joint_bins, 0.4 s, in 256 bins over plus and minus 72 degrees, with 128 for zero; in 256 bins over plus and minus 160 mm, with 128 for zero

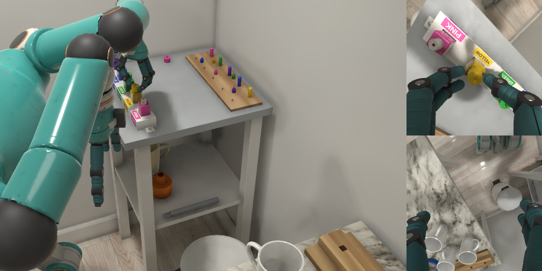R joints 134 81 -58 126 130 -106 -6, 331 -184 241, 0 0 -100, 0 100 0, 126, tips 0 -75 146, 12 74 147, -12 74 147. L joints 154 -1 112 139 -111 -74 -126, 315 369 91, 0 0 -100, -90 44 0, 27, tips 0 23 146, 12 -22 147, -12 -22 146. Torso joints 361. Base. Camera 504 -875 847, 1 80 -60, 100 0 2

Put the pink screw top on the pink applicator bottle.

128 128 128 128 128 128 128 255 128 128 128 128 128 128 128 128 128 123 142 121 115 125 125 142 56 128 128 128 128 128 128 128 128 128 128 128 128 128
